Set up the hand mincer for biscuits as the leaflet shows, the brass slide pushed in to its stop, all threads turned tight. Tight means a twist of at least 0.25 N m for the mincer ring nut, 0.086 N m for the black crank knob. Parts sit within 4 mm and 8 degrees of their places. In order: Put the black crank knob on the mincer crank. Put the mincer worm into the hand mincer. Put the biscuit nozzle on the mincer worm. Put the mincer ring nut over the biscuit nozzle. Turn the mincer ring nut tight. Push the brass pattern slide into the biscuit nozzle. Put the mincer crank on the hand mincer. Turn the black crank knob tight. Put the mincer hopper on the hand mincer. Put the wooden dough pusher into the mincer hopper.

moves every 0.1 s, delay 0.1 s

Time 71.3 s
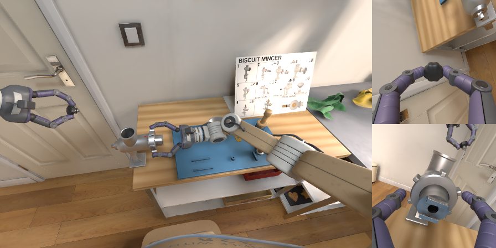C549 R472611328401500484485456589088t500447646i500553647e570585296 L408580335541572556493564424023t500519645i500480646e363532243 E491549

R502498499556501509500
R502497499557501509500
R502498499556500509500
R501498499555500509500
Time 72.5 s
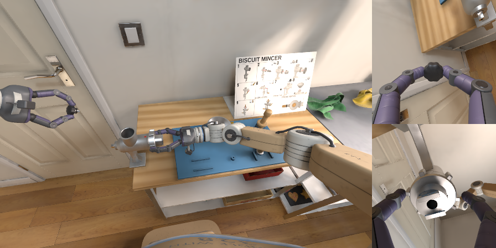C549 R472611327401500484515473405088t500447646i500553647e578580299 L408580335541572556493564424023t500519645i500480646e363532243 E491549

R501499499556500509500
R501499499555500509500
R501498499555501509500
R502499499556500509500
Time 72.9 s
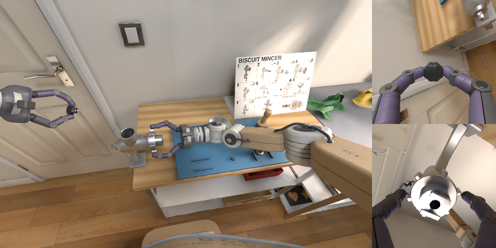C549 R472611327401500484514541410088t500447646i500553647e578578301 L408580335541572556493564424023t500519645i500480646e363532243 E491549

R502499499551500508500t500511500i500493500
R501498499532500506500t500515500i500488500
R501498499i500488500
Rt500505500i500488500
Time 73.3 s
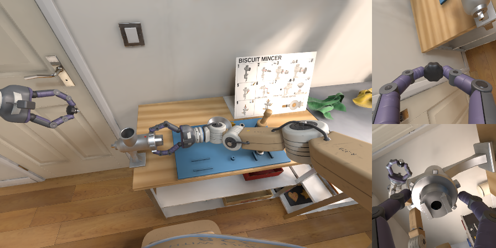C549 R472611327401499484506590457070t500458646i500545647e577576302 L408580335541572556493564424023t500519645i500480646e363532243 E491549

Rt500499500i500492499
Rt500510499i500478497
R501498499500500500500t500522496i500464491
R501498499t500524495i500463490
Rt500529493i500458487
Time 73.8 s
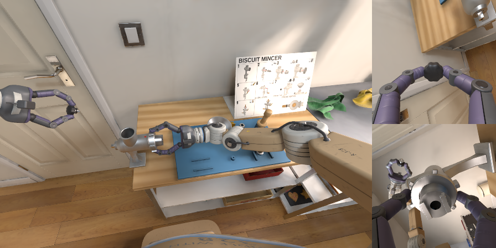C549 R472611327401499484506590456066t500458646i500541647e577576302 L408580335541572556493564424023t500519645i500480646e363532243 E491549

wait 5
R502498500
hold
hold
R502498500479500496500
R502498501457500493500
R502498501445500491500
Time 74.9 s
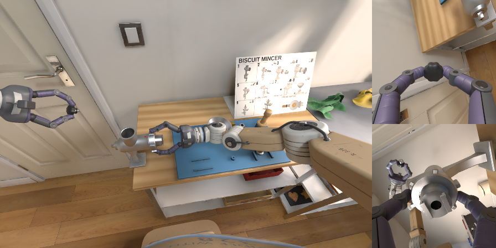C549 R472611327401500484508585448065t500459646i500541646e577576302 L408580335541572556493564424023t500519645i500480646e363532243 E491549

R502499501444500491500
R502499501444500491500
R502499501444500491500
R502499501445500491500
